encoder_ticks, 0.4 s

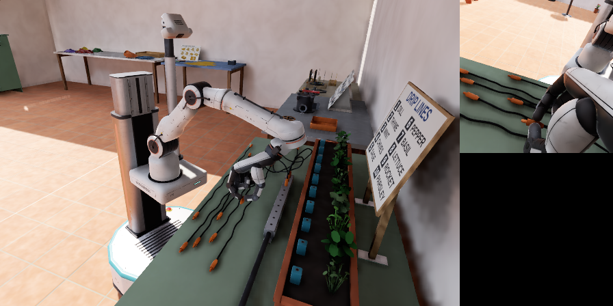R joints -8 34 70 -73 136 128, 611 -49 853, 15 -32 -93, -96 -28 -6, 0, tips 25 50 155, 27 76 157, 9 64 89, -15 61 79, -31 59 72. Torso joints 306. Base. Camera 1108 -687 1420, -60 68 -43, 74 67 3
1956,2439,2850,1215,3597,3502,0,25,50,155,27,76,157,9,64,89,-15,61,79,-31,59,72,306,0,0,2048

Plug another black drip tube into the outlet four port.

2015,2442,2758,1377,3663,3424,0,26,60,151,28,67,152,9,64,89,-15,61,79,-30,59,72,306,0,0,2048
